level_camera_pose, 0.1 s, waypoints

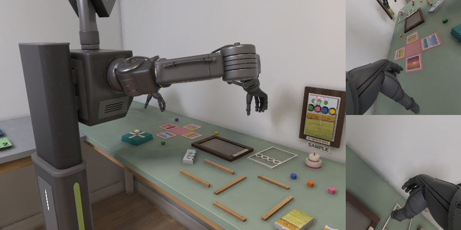R 327 314 1098, 0 100 0, 73 0 69, 58, tips 13 4 105, 18 74 105, 3 74 105, -10 75 102, -23 76 91. L -111 393 1460, -10 99 4, -95 -11 30, 81, tips 13 10 103, 18 -89 104, 3 -90 105, -11 -90 102, -24 -88 86. Base. Camera 480, -1 28 96, 100 2 0
R582579525500600500573500569058t500500500i500500500m500500500r500500500l500500500 L472598615490599504405489530081t500500500i500500500m500500500r500500500l500500500 B500500500

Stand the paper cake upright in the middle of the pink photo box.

R599584508500600500569500572058l500501500 L472600615
